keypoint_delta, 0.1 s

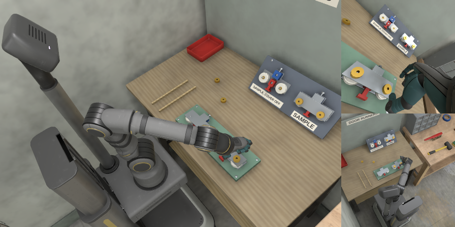R 87 808 449, 0 100 0, 94 0 35, 29, tips 13 11 91, 13 68 91, 6 36 62. Base. Camera 891, -13 77 62, 99 17 0

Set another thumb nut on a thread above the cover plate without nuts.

R501501500497500499505500502t500500500i499500500m500500500 B496502500
